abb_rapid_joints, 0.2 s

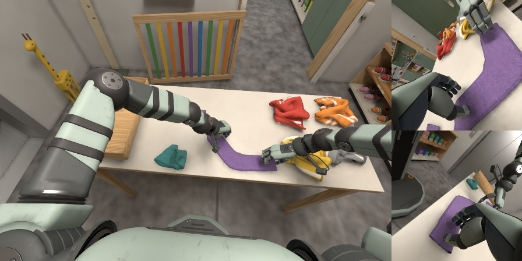R joints 115 49 14 101 2 -32 -125, 404 -269 38, 0 1 -100, 0 100 1, 29, tips 13 19 105, 18 60 106, 3 61 105, -10 61 102. L joints 97 5 49 90 19 14 -58, 494 -68 41, 1 1 -100, -63 78 0, 37, tips 12 -14 105, 18 -64 105, 3 -64 105, -11 -65 102. Torso joints 747. Base. Head 5 58. Camera 124 4 686, 52 5 -85, 9 -100 0
T_ROB_R: MoveAbsJ [115.5,49.2,13.7,101.1,1.9,-32.1,-125.2], vmax, fine, tool0;
T_ROB_R: g_MoveTo 29.4;
T_ROB_R: Set_thumb [12.7,18.6,104.8];
T_ROB_R: Set_index [17.5,60.4,105.6];
T_ROB_R: Set_middle [3.3,60.7,105.1];
T_ROB_R: Set_ring [-10.4,61.2,102.1];
T_ROB_L: MoveAbsJ [97.2,4.9,49.3,89.8,19.2,13.9,-58.3], vmax, fine, tool0;
T_ROB_L: g_MoveTo 36.9;
T_ROB_L: Set_thumb [12.3,-14.5,104.5];
T_ROB_L: Set_index [17.6,-64.1,105.2];
T_ROB_L: Set_middle [3.2,-63.9,105.3];
T_ROB_L: Set_ring [-10.7,-64.8,102.4];
Set_torso [747.4];
Set_base [0.0,0.0,0.0];
Set_head [5.1,58.1];

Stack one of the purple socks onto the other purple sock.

T_ROB_R: MoveAbsJ [115.4,49.0,13.9,101.1,1.9,-32.0,-124.9], vmax, fine, tool0;
T_ROB_R: g_MoveTo 29.6;
T_ROB_R: Set_thumb [12.8,18.3,104.8];
T_ROB_R: Set_index [17.5,60.5,105.5];
T_ROB_R: Set_middle [3.3,60.8,105.1];
T_ROB_R: Set_ring [-10.4,61.3,102.0];
T_ROB_L: MoveAbsJ [97.2,4.9,49.3,89.9,19.2,13.9,-58.3], vmax, fine, tool0;
T_ROB_L: g_MoveTo 37.2;
T_ROB_L: Set_thumb [12.4,-14.3,104.6];
T_ROB_L: Set_index [17.6,-64.4,105.2];
T_ROB_L: Set_middle [3.2,-64.5,105.2];
T_ROB_L: Set_ring [-10.7,-64.8,102.3];
Set_base [-0.1,0.1,0.0];
